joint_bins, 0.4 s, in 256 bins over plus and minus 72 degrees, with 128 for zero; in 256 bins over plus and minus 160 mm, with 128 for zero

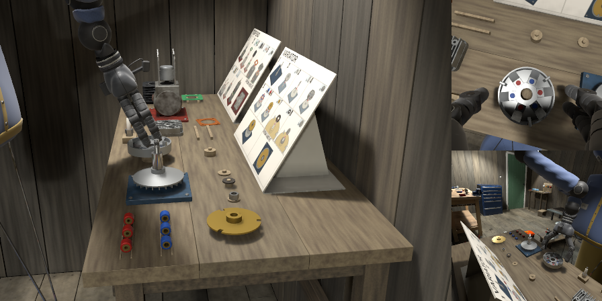R joints 116 6 -106 137 -68 -14 -74, 512 122 89, 37 16 -92, 40 -92 0, 124, tips 0 -74 177, 15 72 178, -15 72 178. Torso joints 572. Base. Camera 827 -1050 456, -9 94 -34, 100 9 0

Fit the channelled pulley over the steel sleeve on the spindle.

121 126 123 126 128 120 127 198 128 132 129 128 125 128 128 125 128 128 128 128 128
